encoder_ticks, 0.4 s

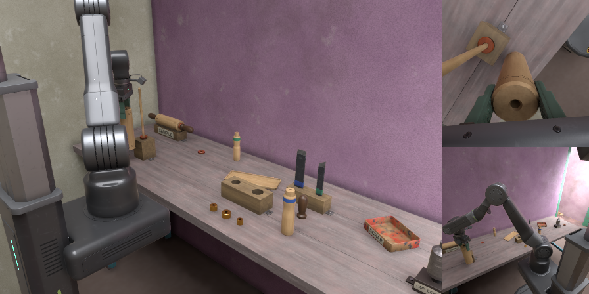R joints -61 43 72 0 65 111, 393 459 216, 0 0 -100, -77 -64 0, 52. Torso joints 462. Base. Camera -382 -884 676, 65 66 -38, 71 -71 -1
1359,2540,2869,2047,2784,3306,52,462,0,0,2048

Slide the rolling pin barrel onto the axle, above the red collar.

1359,2544,2872,2047,2777,3306,42,506,0,0,2048
